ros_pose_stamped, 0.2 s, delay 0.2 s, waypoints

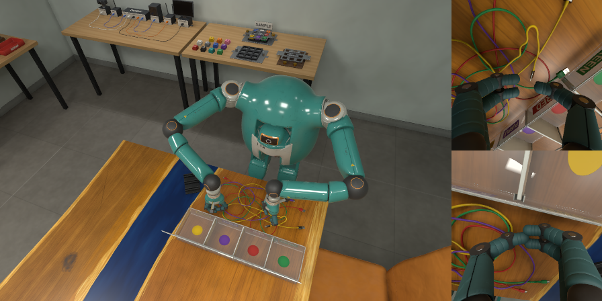R 441 -170 783, 0 1 -100, 29 -96 -1, 0, tips 0 -5 129, 12 3 130, -12 3 130. L 408 87 823, 0 0 -100, 80 61 0, 21, tips 0 20 129, 12 -18 131, -12 -18 130. Base. Camera 1056 182 2017, -60 -28 -75, -37 93 -4
right_pose: {position: {x: 0.4413, y: -0.1697, z: 0.7830}, orientation: {x: -0.990, y: -0.144, z: 0.000, w: 0.005}}
right_gripper: {position: 0.0000}
right_thumb: {thumb_x: 0.0000, thumb_y: -0.0055, thumb_z: 0.1290}
right_index: {index_x: 0.0115, index_y: 0.0028, index_z: 0.1305}
right_middle: {middle_x: -0.0115, middle_y: 0.0033, middle_z: 0.1301}
left_pose: {position: {x: 0.4079, y: 0.0866, z: 0.8235}, orientation: {x: 0.444, y: 0.896, z: 0.001, w: 0.002}}
left_gripper: {position: 0.0205}
left_thumb: {thumb_x: 0.0000, thumb_y: 0.0195, thumb_z: 0.1294}
left_index: {index_x: 0.0115, index_y: -0.0180, index_z: 0.1305}
left_middle: {middle_x: -0.0115, middle_y: -0.0182, middle_z: 0.1304}
base: {forward: 0.0000, left: 0.0000, turn_left: 0.000}

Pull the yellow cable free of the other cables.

right_pose: {position: {x: 0.4413, y: -0.1698, z: 0.7830}, orientation: {x: -0.990, y: -0.144, z: 0.000, w: 0.006}}
right_gripper: {position: 0.0010}
right_thumb: {thumb_x: 0.0000, thumb_y: -0.0049, thumb_z: 0.1288}
right_index: {index_x: 0.0115, index_y: 0.0031, index_z: 0.1310}
right_middle: {middle_x: -0.0115, middle_y: 0.0033, middle_z: 0.1300}
left_pose: {position: {x: 0.4120, y: 0.0849, z: 0.8240}, orientation: {x: 0.571, y: 0.821, z: 0.000, w: 0.002}}
left_gripper: {position: 0.0210}
left_thumb: {thumb_x: 0.0000, thumb_y: 0.0189, thumb_z: 0.1299}
left_index: {index_x: 0.0115, index_y: -0.0178, index_z: 0.1306}
left_middle: {middle_x: -0.0115, middle_y: -0.0180, middle_z: 0.1304}
base: {forward: 0.0000, left: -0.0003, turn_left: 0.000}
